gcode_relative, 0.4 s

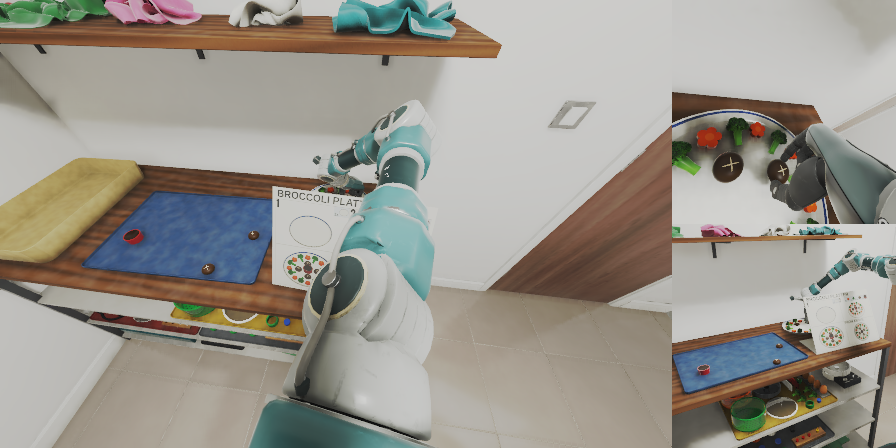R 182 -752 35, 0 0 -100, -62 -78 0, 18, tips 14 24 124, 15 68 125, 6 45 63, -10 43 56, -22 42 51. Base. Head -76 48. Camera 70 -84 640, 16 -65 -75, -97 -24 0

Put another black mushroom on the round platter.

G91 G1 X0.1 Y0.8 Z-10.7 A0.0 B0.0 C0.0 S2.8
